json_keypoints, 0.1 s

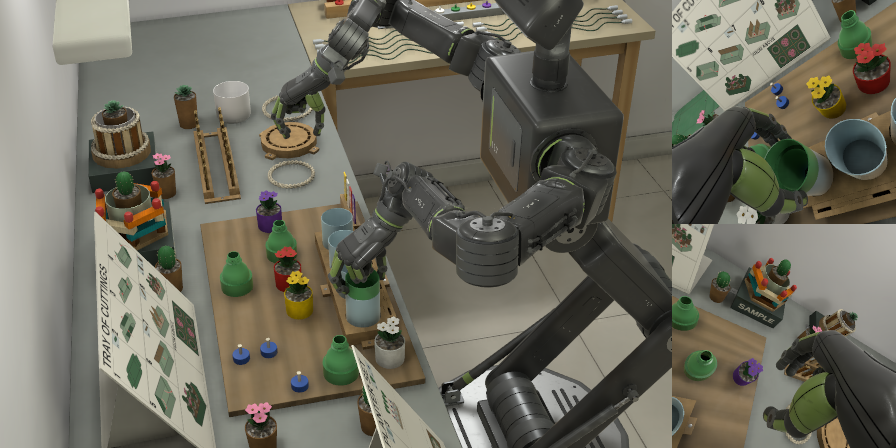R 459 -220 259, -1 0 -100, 97 -25 -1, 46, tips 15 16 124, 24 77 126, 6 77 125, -10 40 66, -21 39 60. L 417 131 132, -6 -2 -100, -99 -13 6, 57, tips 15 -8 125, 24 -79 125, 6 -80 125, -10 -43 56, -22 -41 51. Base. Camera 707 1524 1301, -14 -80 -59, -98 20 -4
{"right": {"points": [460.3, -220.5, 378.8, 427.0, -212.1, 259.2, 491.0, -228.8, 258.5], "thumb": [14.8, 15.9, 124.3], "index": [23.6, 77.0, 125.5], "middle": [6.4, 77.1, 124.9], "ring": [-9.8, 40.3, 65.8], "little": [-21.5, 39.0, 59.6]}, "left": {"points": [423.8, 133.3, 251.7, 378.8, 126.2, 134.3, 454.6, 136.3, 129.7], "thumb": [14.8, -7.8, 124.5], "index": [24.0, -79.0, 125.3], "middle": [6.0, -79.9, 125.3], "ring": [-10.4, -43.2, 56.0], "little": [-22.0, -41.4, 51.0]}, "base": [0.0, 0.0, 0.000]}

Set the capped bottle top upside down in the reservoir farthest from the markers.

{"right": {"points": [460.4, -220.8, 378.7, 427.1, -212.3, 259.1, 491.1, -229.0, 258.4], "thumb": [14.7, 15.9, 124.3], "index": [23.6, 77.9, 125.5], "middle": [6.4, 77.6, 125.3], "little": [-21.1, 39.1, 59.0]}, "left": {"points": [423.8, 133.2, 251.4, 386.3, 127.1, 133.4, 447.2, 135.2, 129.8], "thumb": [15.9, -23.5, 123.5], "index": [22.7, -70.7, 124.5], "middle": [6.4, -72.1, 123.4], "ring": [-10.5, -43.5, 55.8], "little": [-21.5, -41.4, 51.0]}}
